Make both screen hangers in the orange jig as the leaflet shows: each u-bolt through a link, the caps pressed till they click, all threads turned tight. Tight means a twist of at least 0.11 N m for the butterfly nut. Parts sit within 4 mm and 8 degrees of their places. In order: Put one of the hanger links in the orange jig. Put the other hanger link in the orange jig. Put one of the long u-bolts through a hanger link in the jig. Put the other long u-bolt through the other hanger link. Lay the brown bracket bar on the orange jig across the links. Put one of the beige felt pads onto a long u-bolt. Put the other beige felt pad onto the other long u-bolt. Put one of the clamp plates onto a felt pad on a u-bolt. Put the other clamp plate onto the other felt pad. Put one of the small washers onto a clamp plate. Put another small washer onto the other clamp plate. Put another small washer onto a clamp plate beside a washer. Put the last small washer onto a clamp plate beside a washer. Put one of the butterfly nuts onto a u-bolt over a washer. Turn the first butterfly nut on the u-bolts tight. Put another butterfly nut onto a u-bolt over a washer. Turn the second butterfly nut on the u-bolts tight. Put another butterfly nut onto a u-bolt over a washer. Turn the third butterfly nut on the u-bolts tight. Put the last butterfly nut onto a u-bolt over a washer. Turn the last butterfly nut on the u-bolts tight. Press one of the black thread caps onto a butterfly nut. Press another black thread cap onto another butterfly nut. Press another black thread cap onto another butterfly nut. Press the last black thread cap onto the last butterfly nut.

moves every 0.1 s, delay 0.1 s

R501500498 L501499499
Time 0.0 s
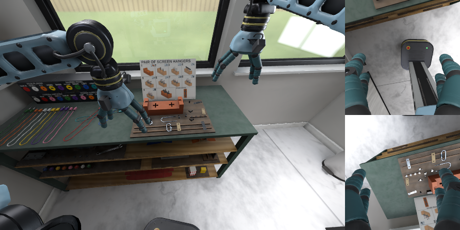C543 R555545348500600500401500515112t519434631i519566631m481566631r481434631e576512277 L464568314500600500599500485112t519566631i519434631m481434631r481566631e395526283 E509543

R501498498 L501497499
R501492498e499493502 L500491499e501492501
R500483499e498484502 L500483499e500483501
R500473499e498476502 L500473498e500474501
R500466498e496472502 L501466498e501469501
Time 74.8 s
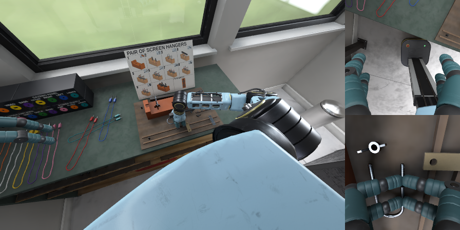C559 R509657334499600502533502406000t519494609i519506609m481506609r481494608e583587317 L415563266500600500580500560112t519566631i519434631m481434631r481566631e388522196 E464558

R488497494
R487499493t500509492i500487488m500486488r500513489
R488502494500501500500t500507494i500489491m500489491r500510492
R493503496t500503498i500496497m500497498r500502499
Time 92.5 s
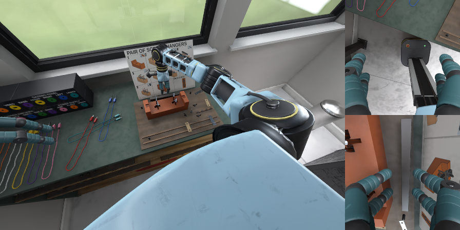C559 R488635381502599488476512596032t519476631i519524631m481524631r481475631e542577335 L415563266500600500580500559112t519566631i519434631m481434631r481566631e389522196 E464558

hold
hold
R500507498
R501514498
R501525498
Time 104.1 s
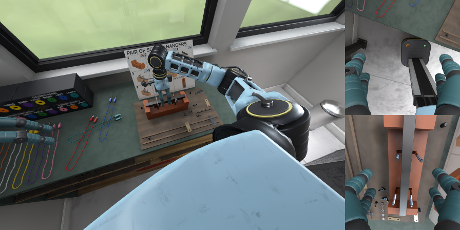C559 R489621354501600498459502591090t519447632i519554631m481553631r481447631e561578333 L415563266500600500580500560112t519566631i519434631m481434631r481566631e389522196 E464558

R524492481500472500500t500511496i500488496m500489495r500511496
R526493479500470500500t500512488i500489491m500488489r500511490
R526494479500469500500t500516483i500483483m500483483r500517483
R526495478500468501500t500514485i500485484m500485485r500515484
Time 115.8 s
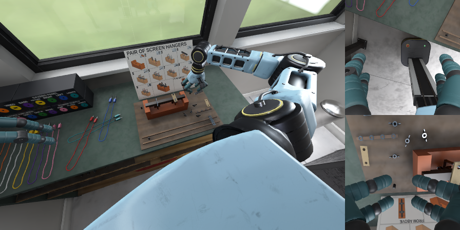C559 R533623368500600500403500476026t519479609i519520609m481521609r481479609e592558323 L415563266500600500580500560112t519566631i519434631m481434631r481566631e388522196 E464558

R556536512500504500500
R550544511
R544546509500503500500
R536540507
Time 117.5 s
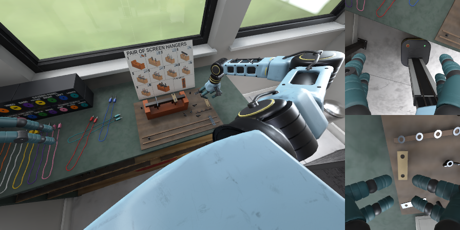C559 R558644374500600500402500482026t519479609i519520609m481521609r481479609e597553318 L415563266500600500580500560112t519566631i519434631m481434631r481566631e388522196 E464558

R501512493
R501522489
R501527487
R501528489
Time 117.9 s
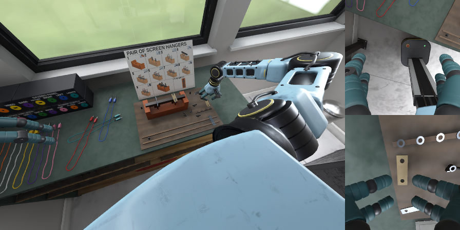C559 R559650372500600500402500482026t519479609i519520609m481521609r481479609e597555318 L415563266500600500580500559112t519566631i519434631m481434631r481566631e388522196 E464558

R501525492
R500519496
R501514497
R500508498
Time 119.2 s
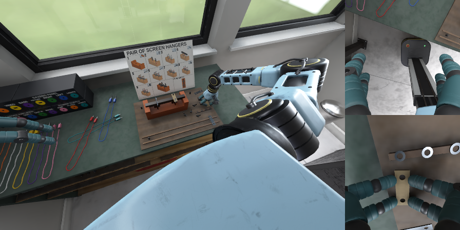C559 R559658370500600500402500482012t519486609i519514609m481514609r481485609e595559319 L415563266500600500580500560112t519566631i519434631m481434631r481566631e388522196 E464558

Rt500502498i500496497m500497497r500504497
hold
Ri500497498
Rt500502499i500496499m500497499r500504499
Rt500503499i500496498m500496498r500504498
R500501499i500495498m500495498r500505498
Rt500504498i500495497m500495497r500506497
hold
Rt500504497i500493496m500493496r500507496
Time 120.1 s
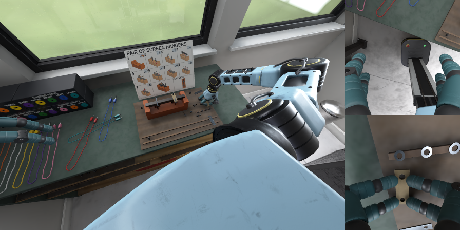C559 R559658370500600500402500482010t519487608i519513608m481513608r481487608e595559319 L415563266500600500580500560112t519566631i519434631m481434631r481566631e388522196 E464558

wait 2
R500495499
R499487499
R493474498
R484462496500499501500
R471451493499498501500
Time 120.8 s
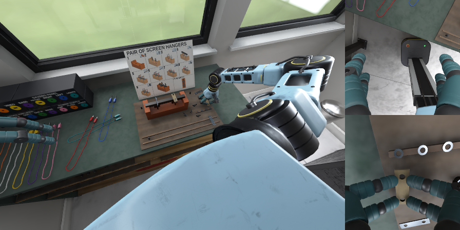C559 R558653370500600500402500482010t519487608i519513608m481513608r481487608e596557318 L415563266500600500580500560112t519566631i519434631m481434631r481566631e388522196 E464558

R460445491
R453442491499498500500
R450442490499498500500
R446446490499497501500
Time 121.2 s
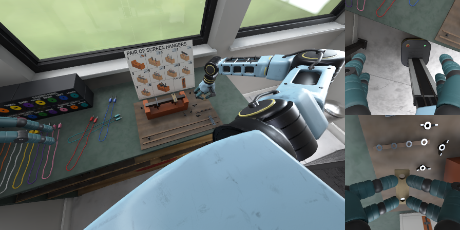C559 R544635368500600500402500480010t519487608i519513608m481513608r481487608e597553319 L415563266500600500580500560112t519566631i519434631m481434631r481566631e388522196 E464558

R441452488498497501500
R435463487498497501500
R429473487498497501500e462538526
R425484486499497501500e452540528
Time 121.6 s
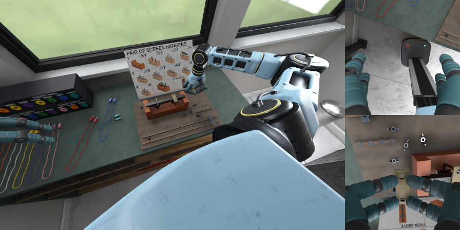C559 R525622364499600498403498477010t519487608i519513608m481513608r481487608e590561324 L415563266500600500580500559112t519566631i519434631m481434631r481566631e388522196 E464558

R423491486499496501500e446537527
R422496485499496501500e439534525
R423498485499496501500
R424499485499497501500
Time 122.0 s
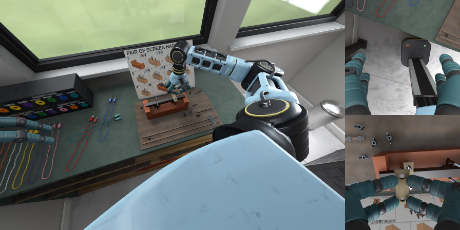C559 R502620360498600496404497473010t519487608i519513608m481513608r481487608e573572332 L415563266500600500580500559112t519566631i519434631m481434631r481566631e389521196 E464558

R427499486499497501500
R438499488500497501500
R452499490
R471499493
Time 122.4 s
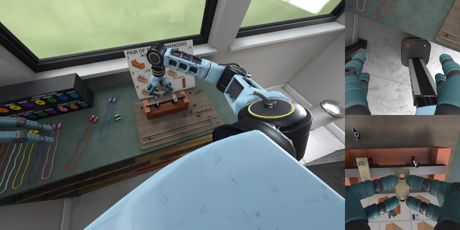C559 R481620356498600495405497470010t519487608i519513608m481513608r481487608e554576335 L415563266500600500580500559112t519566631i519434631m481434631r481566631e389521196 E464558

R486499496
hold
R500499499500500501500
hold
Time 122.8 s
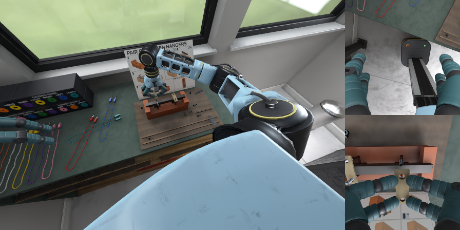C559 R477620355498600495405496470010t519487608i519513608m481513608r481487608e551577335 L415563266500600500580500559112t519566631i519434631m481434631r481566631e389522196 E464558

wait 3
R501500499
R502500500
hold
hold
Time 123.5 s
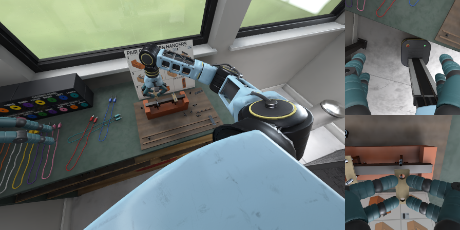C559 R478620356497600495405496470010t519487608i519513608m481513608r481487608e551577335 L415563266500600500580500560112t519566631i519434631m481434631r481566631e389522196 E464558

R501500499
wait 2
R502507497
R503515494500500501500
R503520494
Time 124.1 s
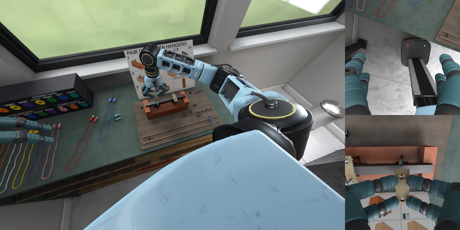C559 R478621355497600495405496470010t519487608i519513608m481513608r481487608e552577335 L415563266500600500580500560112t519566631i519434631m481434631r481566631e389522196 E464558

R502519495
R501516497i500493495m500493494
R500512498
R500508498
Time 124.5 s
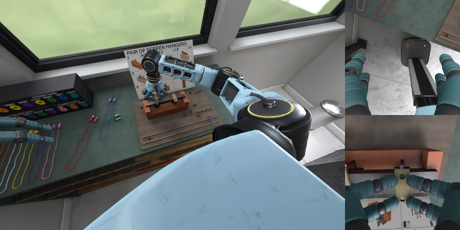C559 R478627354497600495405495470010t519487608i519513608m481513608r481487608e553579334 L415563266500600500580500560112t519566631i519434631m481434631r481566631e389522196 E464558

hold
R501501499
hold
hold
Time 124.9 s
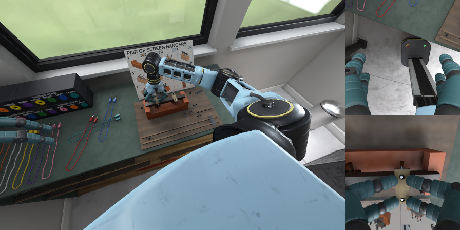C559 R478628354497600495405495470010t519487608i519513608m481513608r481487608e553580334 L415563266500600500580500559112t519566631i519434631m481434631r481566631e389522196 E464558

R500504499502501500500
R500508498503501499500
R499512496504500498500
R499512496504500498500
R499509497
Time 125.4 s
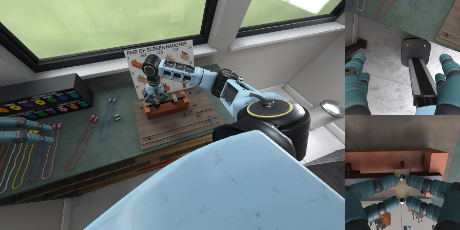C559 R478631353498600498405497470010t519487608i519513608m481513608r481487608e553581333 L415563266500600500580500560112t519566631i519434631m481434631r481566631e389522196 E464558

hold
hold
hold
R501500499
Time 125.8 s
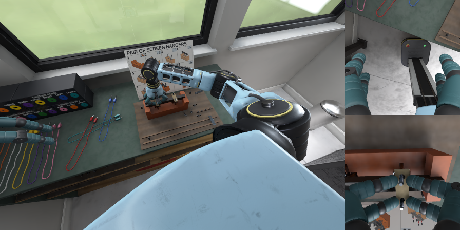C559 R478633353499600500405499470010t519487608i519513608m481513608r481487608e552581333 L415563266500600500580500559112t519566631i519434631m481434631r481566631e389522196 E464558

hold
Rt500503499i500495497m500494496r500506497
Rt500501500i500498499m500498499r500502499
Rt500499500i500501500m500501500r500499500
Rt500497500i500504500m500504500r500497500
Rt500494500i500506500m500506500r500494500
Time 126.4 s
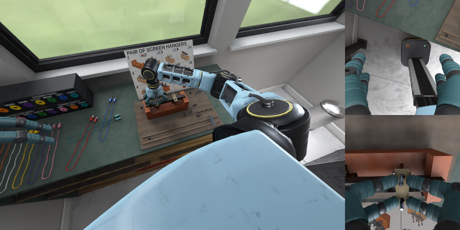C559 R478633353499600500405499470010t519487609i519513608m481513608r481487609e552581333 L415563266500600500580500560112t519566631i519434631m481434631r481566631e389522196 E464558

Rt500492500i500508500m500508500r500492500
Ri500507501m500506501
Rm500504501r500496500
hold
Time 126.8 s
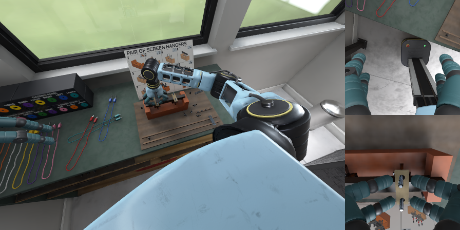C559 R478633353499600500405499470026t519479609i519520609m481520608r481479609e552581333 L415563266500600500580500560112t519566631i519434631m481434631r481566631e389522196 E464558

hold
Rm500501500
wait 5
R501490499
R504481499i500499500
R519477496t500502499i500496498m500496498r500504498
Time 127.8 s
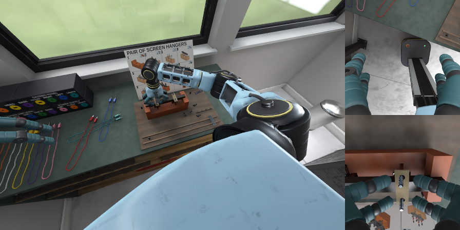C559 R478632353499600500405499470028t519478609i519522609m481522609r481478609e553581333 L415563266500600500580500560112t519566631i519434631m481434631r481566631e389522196 E464558

R536478493t500500501i500499500m500499500r500501500
R556486490t500503499i500495498m500495498r500505498
R568492487t500499501i500500501m500500501r500499501
R575497486t500503499i500496499m500496499r500504499
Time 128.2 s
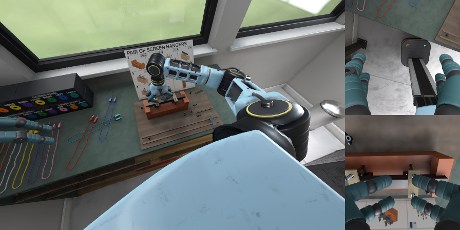C559 R489626351498600500405498470023t519479608i519519608m481519608r481481608e567577332 L415563266500600500580500560112t519566631i519434631m481434631r481566631e389522196 E464558

R578498486t500500501i500502501m500501501r500498501
R579500485r500499501
R579501485i500502501m500502501
R578505485500499498500
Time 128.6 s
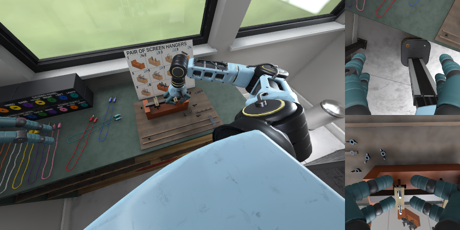C559 R509625348498600500405498470023t519480609i519519608m481519608r481481608e584568327 L415563266500600500580500560112t519566631i519434631m481434631r481566631e388522196 E464558

R577510485
R575518485e530432464
R573525486499500499500e519442468
R570530487e512456473
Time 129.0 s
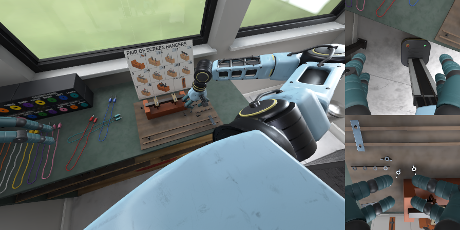C559 R535629343499600501405499469024t519480609i519520609m481520609r481480609e601541313 L415563266500600500580500560112t519566631i519434631m481434631r481566631e388522196 E464558

R566533488
R555529489
R543523492
R527514494
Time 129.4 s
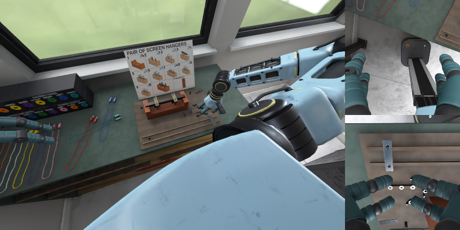C559 R555640340499600500405499470024t519480609i519520609m481520609r481480609e602533308 L415563266500600500580500560112t519566631i519434631m481434631r481566631e388522196 E464558

hold
hold
hold
hold
